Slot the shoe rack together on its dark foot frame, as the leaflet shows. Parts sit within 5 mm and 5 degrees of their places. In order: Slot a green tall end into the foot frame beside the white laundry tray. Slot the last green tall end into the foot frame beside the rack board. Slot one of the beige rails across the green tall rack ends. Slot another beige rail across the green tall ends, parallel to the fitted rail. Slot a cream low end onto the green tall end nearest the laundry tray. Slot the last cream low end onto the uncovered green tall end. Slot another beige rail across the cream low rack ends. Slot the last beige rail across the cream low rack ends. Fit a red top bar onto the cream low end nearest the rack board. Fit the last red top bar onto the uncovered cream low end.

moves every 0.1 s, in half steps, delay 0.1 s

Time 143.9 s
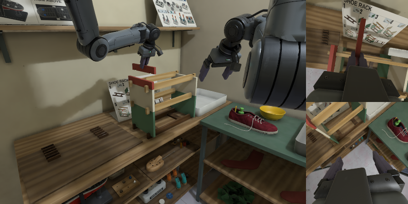C521 R559540421489583555598500521094e547512311 L481543510471590533575500566013e440506425

B521474500
B528465500
B534459499
B537455499
B537454500
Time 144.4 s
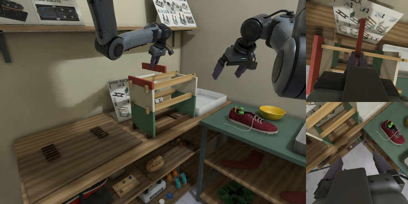C521 R577540427489583555598500520094e565512318 L500543517471590533575500566013e459506432

B536456500
B532460500
B527467499
B520476499
L497500499 B512486500
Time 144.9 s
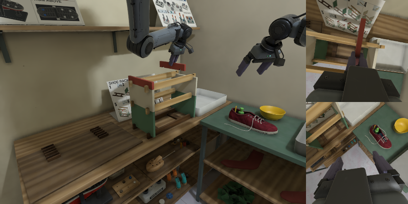C521 R606540438489583555598500520094e593512329 L529543528471590533576500566013e487506443

hold
hold
hold
hold
hold
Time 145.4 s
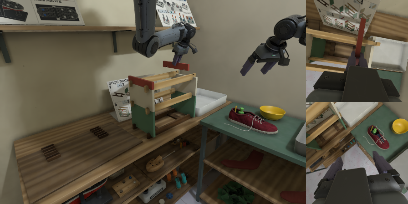C521 R610540440489583555598500520094e597512331 L532543530471590533576500566013e491506444

hold
L514496510
L530494518
L545496528
L555502533
